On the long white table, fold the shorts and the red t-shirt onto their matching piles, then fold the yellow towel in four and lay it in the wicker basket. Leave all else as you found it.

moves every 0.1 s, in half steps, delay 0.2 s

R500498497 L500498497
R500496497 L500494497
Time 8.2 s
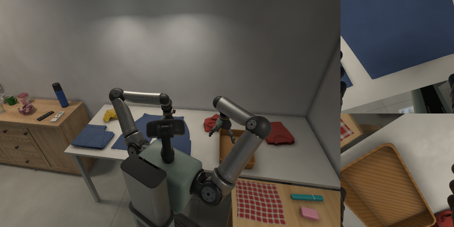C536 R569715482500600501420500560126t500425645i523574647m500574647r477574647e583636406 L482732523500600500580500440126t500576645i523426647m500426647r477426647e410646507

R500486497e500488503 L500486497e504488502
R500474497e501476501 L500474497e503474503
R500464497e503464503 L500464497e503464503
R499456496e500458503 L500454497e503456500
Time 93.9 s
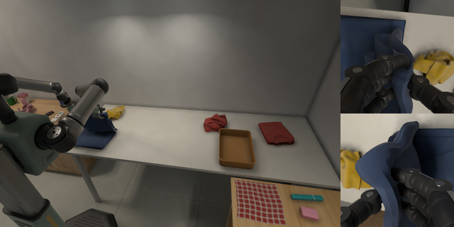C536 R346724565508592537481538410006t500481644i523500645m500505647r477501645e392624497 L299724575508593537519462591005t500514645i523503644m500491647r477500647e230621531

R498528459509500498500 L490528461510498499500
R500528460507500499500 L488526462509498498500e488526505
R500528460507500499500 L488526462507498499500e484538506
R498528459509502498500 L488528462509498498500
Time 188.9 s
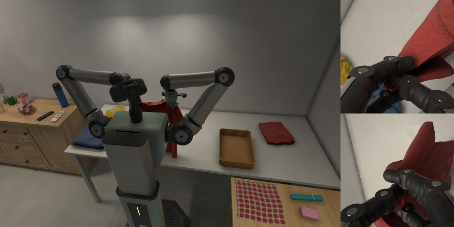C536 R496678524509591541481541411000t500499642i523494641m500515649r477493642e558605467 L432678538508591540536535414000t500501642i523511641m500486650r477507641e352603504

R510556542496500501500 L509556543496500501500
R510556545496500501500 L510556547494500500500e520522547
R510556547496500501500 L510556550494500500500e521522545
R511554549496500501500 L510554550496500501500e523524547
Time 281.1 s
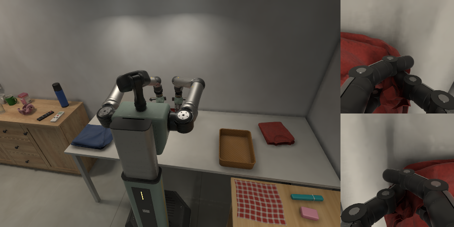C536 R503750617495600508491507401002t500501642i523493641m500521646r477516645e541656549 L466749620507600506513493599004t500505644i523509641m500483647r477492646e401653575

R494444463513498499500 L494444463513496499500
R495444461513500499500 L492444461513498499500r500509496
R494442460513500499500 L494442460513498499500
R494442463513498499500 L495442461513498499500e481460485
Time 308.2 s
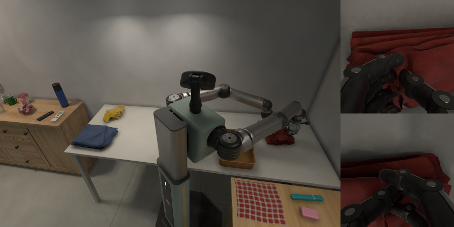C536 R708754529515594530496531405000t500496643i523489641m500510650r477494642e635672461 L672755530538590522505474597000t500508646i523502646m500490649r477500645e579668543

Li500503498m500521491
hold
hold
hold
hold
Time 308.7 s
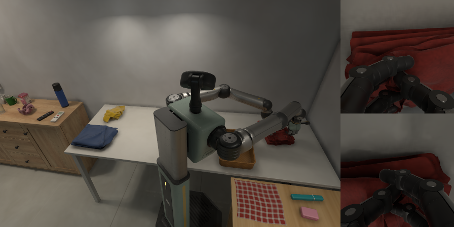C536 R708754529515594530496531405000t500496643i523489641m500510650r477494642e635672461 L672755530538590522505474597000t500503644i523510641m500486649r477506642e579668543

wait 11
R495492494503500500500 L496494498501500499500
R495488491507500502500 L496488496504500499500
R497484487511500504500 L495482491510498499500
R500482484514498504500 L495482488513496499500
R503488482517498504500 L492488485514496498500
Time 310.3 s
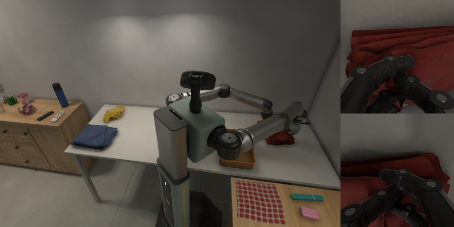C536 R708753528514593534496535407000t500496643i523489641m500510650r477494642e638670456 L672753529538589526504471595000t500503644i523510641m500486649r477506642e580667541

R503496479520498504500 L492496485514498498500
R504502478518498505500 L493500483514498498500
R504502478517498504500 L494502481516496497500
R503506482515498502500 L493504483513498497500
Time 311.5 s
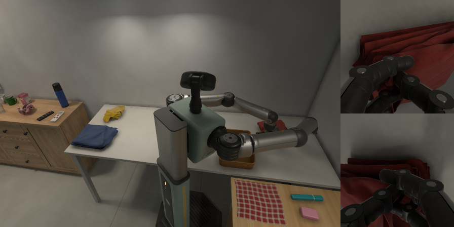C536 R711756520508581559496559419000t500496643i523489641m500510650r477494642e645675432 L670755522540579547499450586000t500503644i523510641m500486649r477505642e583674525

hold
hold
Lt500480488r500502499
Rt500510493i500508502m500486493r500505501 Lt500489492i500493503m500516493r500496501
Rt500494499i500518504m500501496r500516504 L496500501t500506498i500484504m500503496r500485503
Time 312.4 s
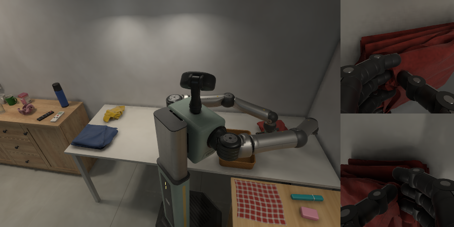C536 R712756519508581559496559420015t500484644i523511645m500517647r477515646e645676432 L670756522540579547499450586015t500516644i523486646m500483646r477485646e583675526

Rt500498500r500506501
Rr500505501 Lt500499500r500497500
Rr500505501 Lt500499500r500498500
Rr500506502
hold
Lr500500501
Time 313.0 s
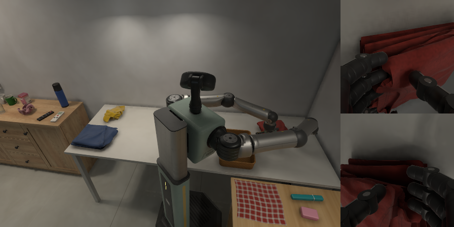C536 R711756519508581559496559420026t500477645i523521646m500521647r477520646e645676432 L670756522540579547499450586026t500523645i523479647m500479647r477477647e582675526

Rr500506502 Lm500500501
Lr500501500
Lr500502500
Rr500507502
hold
Lm500499500
Rr500507502
Lr500501499
R496500498499500499500
R495502494493500498500 L496500496497500500500
R495502488487500498500r500508502 L494502490493502501500m500499499
R494502481480502496500 L493502483490504501500r500499500
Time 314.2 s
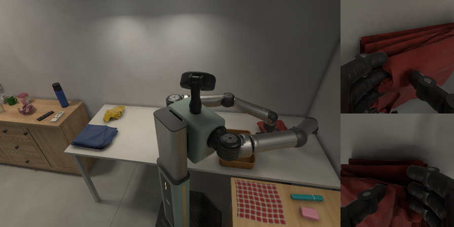C536 R711756519508582557496558418026t500477645i523521646m500521647r477520646e645675432 L670756522540579546499450587026t500523645i523479647m500479647r477480646e582675526

R493502471476502494500 L493502474487504501500
R492502461478502496500 L491500463484502500500m500500501
R493500456480502496500r500509502 L490498458487502501500m500500501
R491488457486502496500r500502500 L488488460490502501500
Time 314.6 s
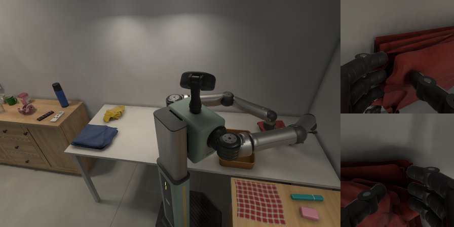C536 R710757513511589544496545411026t500477645i523521646m500521647r477524648e645671434 L669757516540584537501459591027t500523645i523479647m500478646r477479646e582675529

R487474464492500499500r500496499 L485476465492502499500
R484466479493500501500r500494498 L487466482493500501500
R486462496r500495499 L487462498496500504500
R486458505496500501500 L487458503
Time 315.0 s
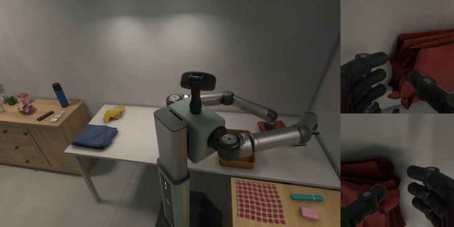C536 R709753505512592537495538408026t500477645i523521646m500521647r477524647e645666429 L667753509540586532502465593027t500523645i523479647m500478647r477479646e582672530

R486454505496500501500 L486458505497500503500e497466508
R483452507497500500500 L486454505497500503500e494460511
R481454506497500500500 L483454507497500503500e495458510
R484454506497502500500 L483458507497502503500e494454508
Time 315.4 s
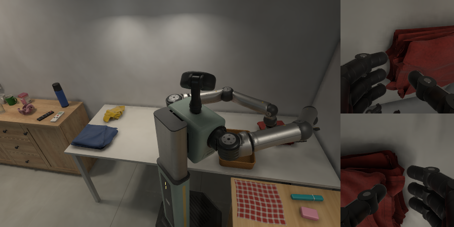C536 R706744507512593535495536407026t500477645i523521646m500521647r477521647e645660429 L665744510538588530503467594027t500523645i523479647m500479647r477479646e581665532

R482458510497502500500 L484460509498504504500e491456508
R485458513497504500500 L485460513498504504500e491458508
R484460515497504500500 L485460516497504503500e489458512
R485460519497504500500 L486460520497504503500e486458515
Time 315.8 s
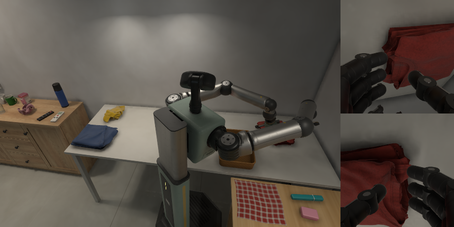C536 R703735508513594533494534406026t500477645i523521646m500521647r477521647e643654430 L662735511536589528506468595027t500523645i523479647m500479647r477479646e579654535

R485462519497504500500 L486460523e485458513
R486460523500504500500 L487460525498504504500e484458512
R486464523499504501500 L486464526498504504500e482462513
R487466525497504500500 L487466528499504501500e482462513
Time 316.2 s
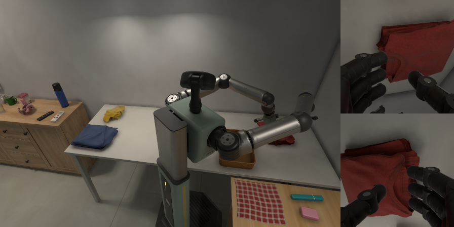C536 R701727513513594531491533406026t500477645i523521646m500521647r477521647e642650433 L659727516535590525509470595027t500523645i523479647m500479647r477479646e575644539

R487468525 L488468529499504501500
R489474521500502500500 L489474523
R492482515500502500500 L490482516499502501500
R494490508 L494490508
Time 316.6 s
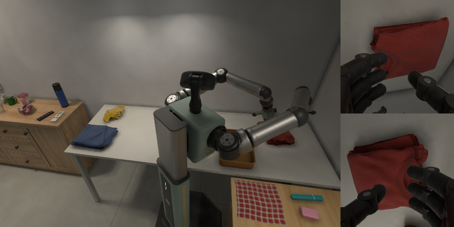C536 R699720518514594530489532406026t500477645i523521646m500521647r477521647e640647439 L657721522534591524512471595027t500523645i523479647m500479647r477479646e571637543

hold
hold
hold
L497498500
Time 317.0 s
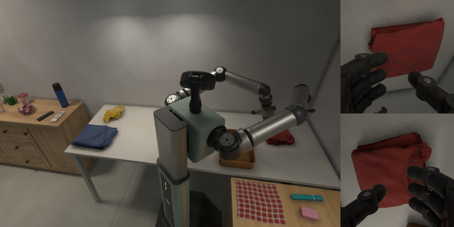C536 R698719519514594530488531406026t500477645i523521646m500521647r477521647e639646440 L657720523534591523513471595027t500523645i523479647m500479647r477479646e571637544

hold
R497498503
hold
hold
hold
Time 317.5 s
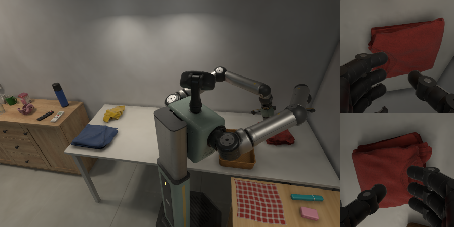C536 R698719519514594530488532406026t500477645i523521646m500521647r477521647e639646440 L657720523534591523513471595027t500523645i523479647m500479647r477479646e571637544

R489496494499508501500t500496500i500504500m500504500r500504500 L490496506499498501500t500503500i500496500m500497500r500496501
R482492489499516501500t500493500i500508500m500507500r500507500 L482492513494496502500t500507500i500493500m500494500r500493501e490486509
R475486484500526503500t500491500i500509500m500509500r500509500 L475488520491496502500t500509500i500491500m500491500r500491500e480478520
R469484480500532506500 L469484525490494504500e478484533
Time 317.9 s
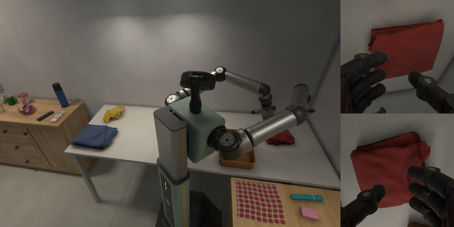C536 R697719518515595529482531407032t500474645i523524646m500524647r477524647e639646438 L656719524533592522512473596032t500525645i523476647m500476647r477476647e570635545

R466486479498534507500 L466484528487492503500e478492541
R466488479498534507500 L467486529487492503500
R466488479498536507500 L466488528487494503500
R467486478500536506500e498486489 L464488526488494505500
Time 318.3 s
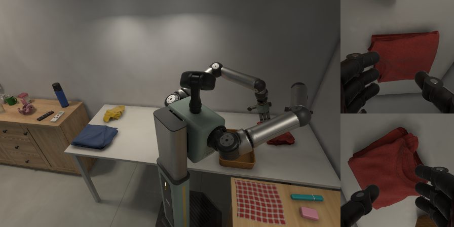C536 R691716514517596524458529414044t500468645i523530646m500530647r477531647e640644433 L649716530530594515507482598045t500532645i523470647m500469647r477470646e564632554

R465488478500534506500e493476493 L464488526488492505500
R463488479498534507500e490474495 L463488525487492503500
R464488481498534507500e490476498 L463490525487494503500
R463488482497534505500e490476501 L464490526488494505500
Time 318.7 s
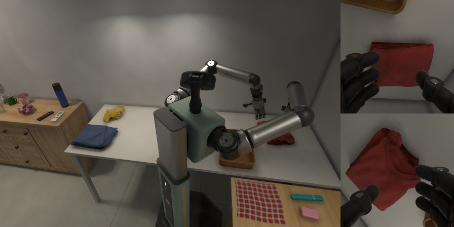C536 R684714509518596519436526428045t500468645i523530646m500531647r477531647e639639429 L642714535526596508502491600045t500532645i523470647m500469647r477470646e558632564

R463492482497536505500e489478499 L463490525488494505500
R463492482500536506500e487476501 L462492523488492505500
R463492482500534506500e489478499 L460494522490492504500
R463492482501534507500e489478499 L460492522493492504500e472492522
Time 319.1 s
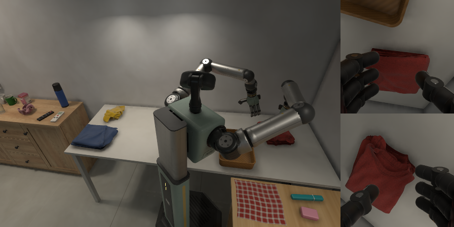C536 R676712505519597513418523448045t500468645i523530646m500531647r477531647e636634427 L634712540523597501497500600045t500532645i523470647m500469647r477470646e551632572

R463494482501534507500e489478496 L462494520497492505500e474480510
R463492482502534506500e490480495 L461494519500492506500e478484509
R463494482502534506500e493488493 L461494519501492504500
R461494483501536507500e492488494 L461494519501492504500
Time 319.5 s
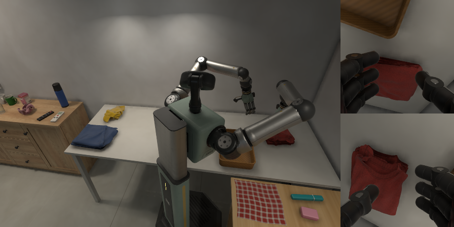C536 R668711501517598509406519471045t500468645i523530646m500531647r477531647e634628424 L626711545520598499491503600045t500532645i523470647m500469647r477470646e544629576

R460494485501536507500e490484495 L461496519502490506500e478486506
R460494485502534506500e493488493 L459494520502490506500e476476500
R460496485502534506500e498496491 L458494519501492504500e476484506
R460494485502534506500e496494493 L459496517500492506500e477494510
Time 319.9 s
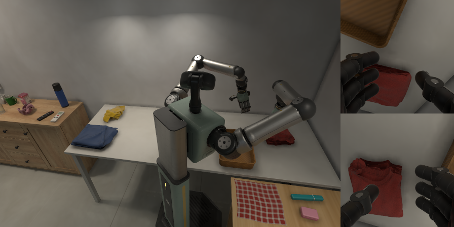C536 R660710498514599507401515497045t500468645i523530646m500531647r477531647e632625422 L618710550516599502484501599045t500532645i523470647m500469647r477470646e538626578

R460496485502534506500e492486494 L458496519500490506500e480496510
R460496485502534506500e493490493 L459496517501492504500e477488504
R457496485501534507500e498496491 L456496517502492506500e473480500
R458496486501534507500e495494494 L458496516502490506500e476486503
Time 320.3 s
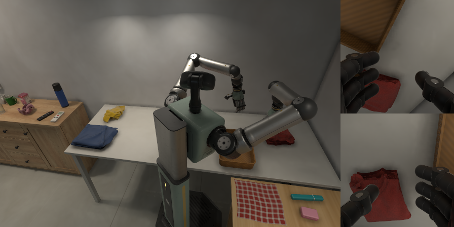C536 R652710495512599506403510524045t500468645i523530646m500531647r477531647e631623419 L609710554513599503478500597045t500532645i523470647m500469647r477470646e532624581

R460496488502534506500e490486495 L459498514501492504500e477494507
R462498491502530506500e493490493 L462500515500492506500
R469498492501522504500 L468498512
R479498492500516503500 L477498507500496503500
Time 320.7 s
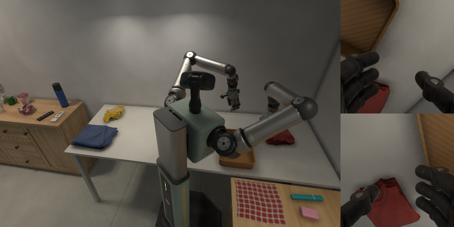C536 R643709492508600505412505547045t500468645i523530646m500531647r477531647e629621416 L600709557509600504471498596045t500532645i523470647m500469647r477470646e526621582

R488500495501510501500 L489500502
hold
R499498499 L499498499
hold
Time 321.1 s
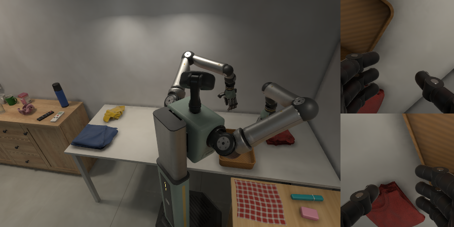C536 R640709491507600505416504554045t500468645i523530646m500531647r477531647e629621415 L597710558507600504470498595045t500532645i523470647m500469647r477470646e524622583

hold
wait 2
R500500497
hold
hold
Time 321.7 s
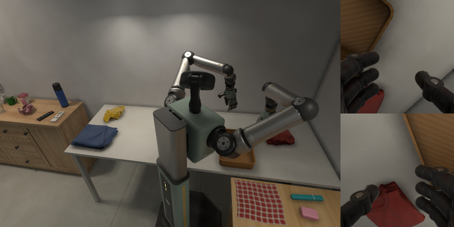C536 R640709491507600505416504554045t500468645i523530646m500531647r477531647e629621415 L597709559507600504470498595045t500532645i523470647m500469647r477470646e524622583

hold
B499502502
B497506507
B495513514
B492521522
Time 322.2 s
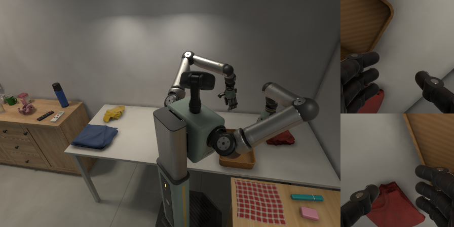C536 R640709492507600505415503553045t500468645i523530646m500531647r477531647e629621417 L597709559507600505469498595045t500532645i523470647m500469647r477470646e522622584

R491496505 L493498504 B488528530
B485534538
B482540545
B480545550
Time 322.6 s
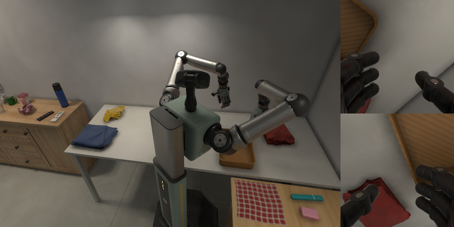C536 R628709507507600505412503547045t500468645i523530646m500531647r477531647e622621434 L580709571507600505462498593045t500532645i523470647m500469647r477470646e500622591

B478549555
B475553560
B473557564
B471561568
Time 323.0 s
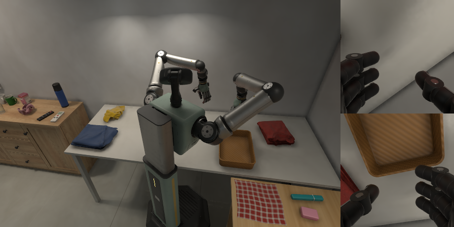C536 R600709537506600506405503532045t500468645i523530646m500531647r477531647e604621464 L542709592506600506448498585045t500532645i523470647m500469647r477470646e459621599

B470563571
B470563571
B469564573
B469564573
